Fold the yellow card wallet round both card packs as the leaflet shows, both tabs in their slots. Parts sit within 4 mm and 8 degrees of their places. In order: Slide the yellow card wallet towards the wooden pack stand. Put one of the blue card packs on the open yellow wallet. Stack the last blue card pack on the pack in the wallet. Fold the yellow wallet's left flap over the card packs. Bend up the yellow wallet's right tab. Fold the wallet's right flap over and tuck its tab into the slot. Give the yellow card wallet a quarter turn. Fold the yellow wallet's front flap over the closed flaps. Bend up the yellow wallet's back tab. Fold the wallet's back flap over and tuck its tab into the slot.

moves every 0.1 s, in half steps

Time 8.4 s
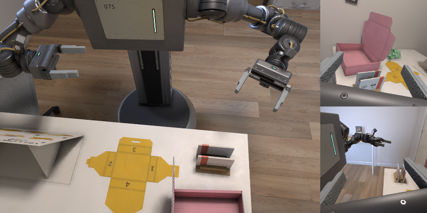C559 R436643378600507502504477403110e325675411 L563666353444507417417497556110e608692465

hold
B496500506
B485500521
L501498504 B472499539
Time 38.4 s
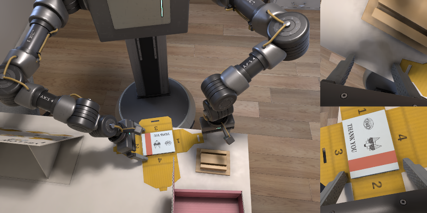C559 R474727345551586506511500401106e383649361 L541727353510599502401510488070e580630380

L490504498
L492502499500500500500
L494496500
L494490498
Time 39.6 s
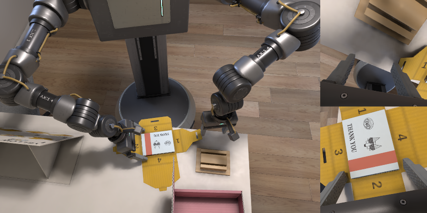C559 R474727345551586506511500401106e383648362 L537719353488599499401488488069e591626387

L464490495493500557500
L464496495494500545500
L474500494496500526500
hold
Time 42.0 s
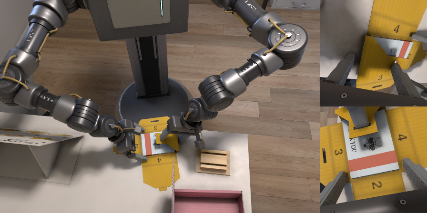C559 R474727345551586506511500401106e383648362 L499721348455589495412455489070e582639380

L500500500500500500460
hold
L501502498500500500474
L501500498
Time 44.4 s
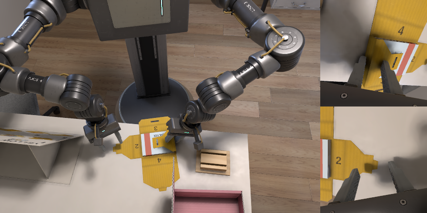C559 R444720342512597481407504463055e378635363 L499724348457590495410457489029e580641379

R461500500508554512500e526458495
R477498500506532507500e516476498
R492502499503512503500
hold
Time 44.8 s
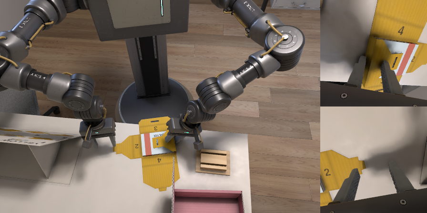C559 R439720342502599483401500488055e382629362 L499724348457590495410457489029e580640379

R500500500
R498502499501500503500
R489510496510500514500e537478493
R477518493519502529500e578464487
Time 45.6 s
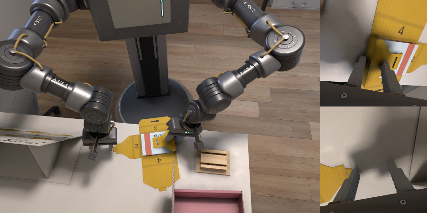C559 R434725341480598497403480489055e399625359 L499724348457590495410457489029e580640379

R506512500
R512504502
R512502502
R506502500
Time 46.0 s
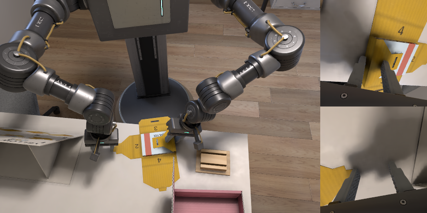C559 R435726341479598497403479490054e401626359 L499724348457590495410457489029e580640379

R504498500
R504494500
R506492500
R508490501
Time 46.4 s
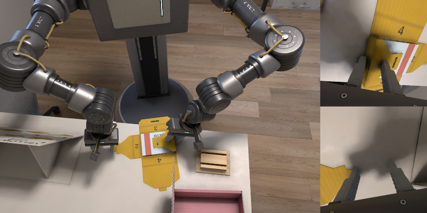C559 R435725341479598497403479490054e401625359 L499724348457590495410457489029e580640379

R513490501
R516494502
R519500501
R519506501
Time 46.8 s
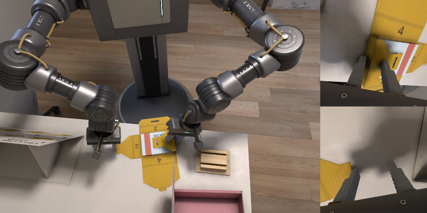C559 R438724341480598497403479489055e403625359 L499724348457590495410457489029e580640379

R515510501
R511512500
R506508500
R502500501
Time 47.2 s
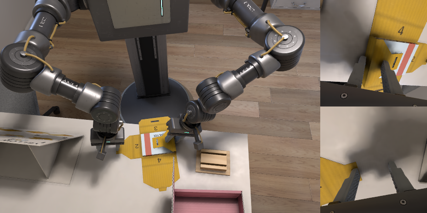C559 R440726342480598497403479489054e405626358 L499724348457590495410457489029e580640379

R500490500e506486502
R494482500e500474504
R486482503501500498500
R479490509502500494500
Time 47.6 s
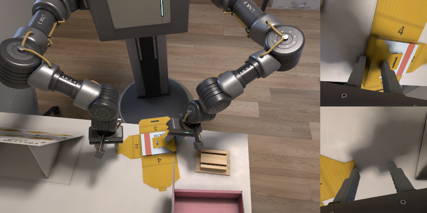C559 R439723342480598497403480489055e404622359 L499724348457590495410457489029e580640379

R477504515502500488500
R481510516501500485500
R489508513
hold
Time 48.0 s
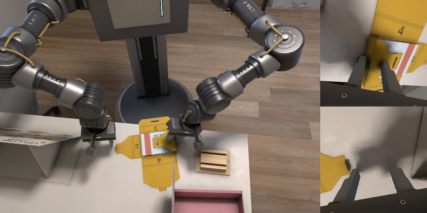C559 R435724345488599498401488489055e394623360 L499724348457590495410457489029e580640379

hold
hold
hold
hold
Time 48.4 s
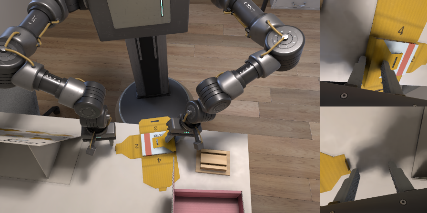C559 R435724345488599498401488489055e394623360 L499724348457590495410457489029e580640379

R502510505501500498500
R505516510501500496500
R503518510
R503518503
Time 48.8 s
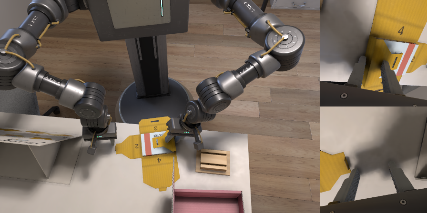C559 R435726347489599499401489489055e393625360 L499724348457590495410457489029e580640379

R508512501
R513506501
R513506501
R511504500501500498500
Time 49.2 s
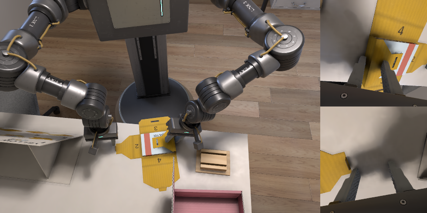C559 R436727347489599499401489489053e394626360 L499724348458590495410457489029e580640379

R508500501
R504492500
R503484499
R504480500501500498500
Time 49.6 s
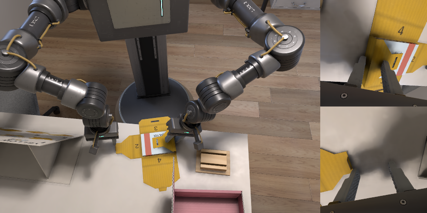C559 R437726347490599499401490489054e394625360 L499724348457590495410457489029e580640379

R508478501501500487500
R513480501502500473500
R519486501505500453500
R525490501508500439500e372534537
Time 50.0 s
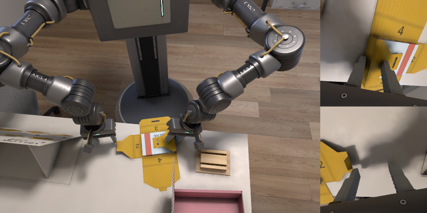C559 R439722347508600501401508489054e381625363 L499724348457590495410457489030e580640379

R529494503507500438500
R532498501505500448500
R523500500503498469500
hold
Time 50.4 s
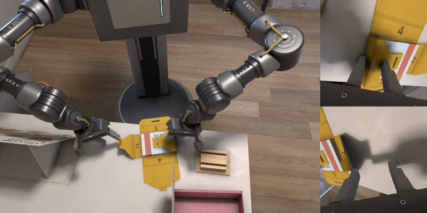C559 R444721348543590505410543490055e363634369 L499724348458591495410458489030e580640379

hold
hold
R502500501
R516498502501502496500 L501506503
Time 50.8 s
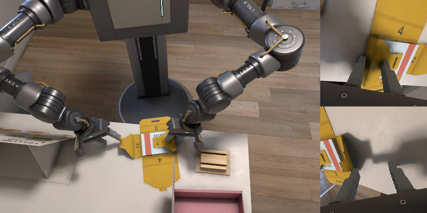C559 R445721348544590505411544490055e363634370 L499724348458590495410457489030e580640379

R533496504501500492500 L503506503
R538492506501500492500
R541486505 L503506503
R543482506
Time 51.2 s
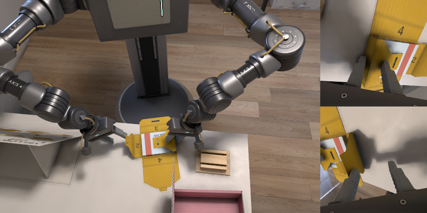C559 R451719349548588505413548491055e365636368 L499724348457590495410457489030e580640380

R545484504
R545490504
R547496505e539492483
R549506506
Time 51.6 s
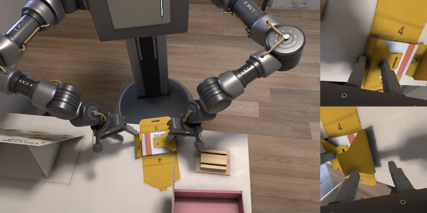C559 R462717350548588505413548491055e373634365 L499724348457590495410457489029e580640380

R549514506
R544522504499500504500
R535522503498500506500
R520514503
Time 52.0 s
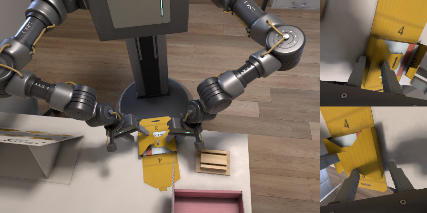C559 R471720351547588505412547490055e383636361 L499724348457590495410457489029e580640380

R506506500501500503474
L501502503501500496500
R498500499500500500500 L499498502500500494500
L499496502501500492500
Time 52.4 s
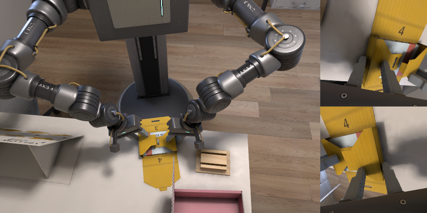C559 R473721351545589505411545490032e384637361 L500724348458591495410458489029e580639379

L499492502503500493500
hold
hold
hold
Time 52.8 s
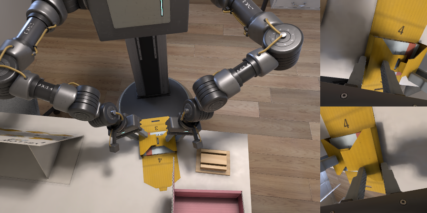C559 R472721351545589505412546490029e384637361 L499723349462592496408462489029e578637378

hold
hold
R502500501
L502500501
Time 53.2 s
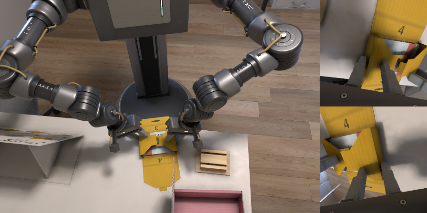C559 R472721351545589505412546490029e384637361 L500723349462592496408462489029e578637378

hold
hold
hold
L500506500
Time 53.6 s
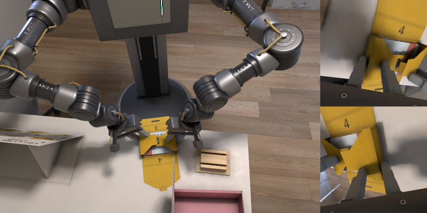C559 R473721351545589505412546490029e385637361 L500723349462592496408462489029e578637378

L502512501
L500510500
hold
L498504499
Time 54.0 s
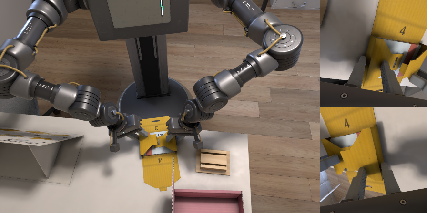C559 R473721351545589505412546490029e385637361 L500724349462592496408461489029e578638378

L496504500
hold
hold
L500498500
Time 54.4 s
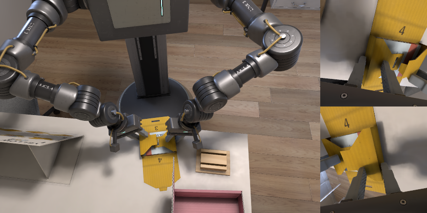C559 R473721351545589505412546490029e385637361 L499724349462592496408461489029e578638378

L500494500
L498494499
hold
L500498500
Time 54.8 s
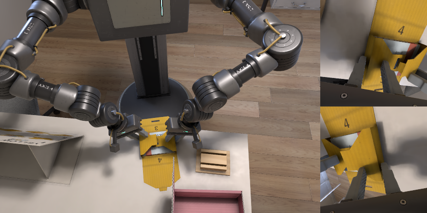C559 R473721351545589505412546490029e385637361 L499723348462592496408462489029e577638378

hold
hold
hold
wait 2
R498502499
